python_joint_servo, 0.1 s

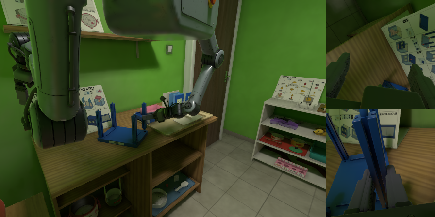R joints -13 54 -67 86 55 12 -127, 325 -335 122, 93 25 -28, 26 -97 0, 21. L joints 8 2 -21 114 20 -91 37, 524 128 333, 49 -11 -86, 47 -80 37, 94. Torso joints 676. Base. Camera -233 418 500, 47 -82 -33, -86 -51 2
right.servo_j([-0.220, 0.937, -1.163, 1.496, 0.968, 0.202, -2.218])
right.gripper.move(0.021)
left.servo_j([0.132, 0.042, -0.362, 1.997, 0.349, -1.582, 0.640])
left.gripper.move(0.094)
torso.move(0.676)
base.move(0.000, 0.000, 0.000)

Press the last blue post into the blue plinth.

right.servo_j([-0.219, 0.908, -1.161, 1.452, 0.978, 0.226, -2.214])
right.gripper.move(0.000)
